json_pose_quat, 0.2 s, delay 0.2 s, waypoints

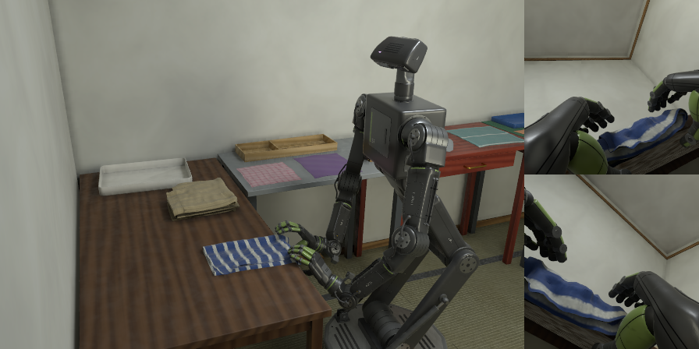R 455 0 -3, 99 9 -13, 13 0 99, 69, tips 15 5 124, 21 89 126, 4 89 125, -13 89 121, -27 87 110. L 438 121 -11, 78 -62 -11, -9 7 -99, 71, tips 15 -4 124, 21 -90 126, 4 -89 125, -13 -90 121, -27 -88 109. Base. Camera 844 1545 899, -19 -91 -37, -98 21 -1
{"right": {"position": [0.455, 0.000, -0.003], "rotation": [0.442, 0.511, 0.553, 0.488], "gripper": 0.069, "thumb": [0.015, 0.005, 0.124], "index": [0.021, 0.089, 0.126], "middle": [0.004, 0.089, 0.125], "ring": [-0.013, 0.089, 0.121], "little": [-0.027, 0.087, 0.110]}, "left": {"position": [0.438, 0.121, -0.011], "rotation": [0.290, -0.327, 0.670, -0.600], "gripper": 0.071, "thumb": [0.015, -0.004, 0.124], "index": [0.021, -0.090, 0.126], "middle": [0.004, -0.089, 0.125], "ring": [-0.013, -0.090, 0.121], "little": [-0.027, -0.088, 0.109]}, "base": [0.000, 0.000, 0.000]}

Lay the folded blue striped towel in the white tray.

{"right": {"position": [0.453, -0.001, 0.001], "rotation": [0.442, 0.511, 0.556, 0.484], "gripper": 0.050, "thumb": [0.015, 0.016, 0.124], "index": [0.021, 0.082, 0.126], "middle": [0.004, 0.083, 0.125], "ring": [-0.013, 0.083, 0.121], "little": [-0.028, 0.086, 0.109]}, "left": {"position": [0.437, 0.122, -0.006], "rotation": [0.288, -0.326, 0.671, -0.600], "gripper": 0.060, "thumb": [0.015, -0.010, 0.124], "index": [0.021, -0.085, 0.126], "middle": [0.004, -0.083, 0.125], "ring": [-0.013, -0.083, 0.121], "little": [-0.028, -0.086, 0.109]}, "base": [0.001, 0.000, 0.000]}
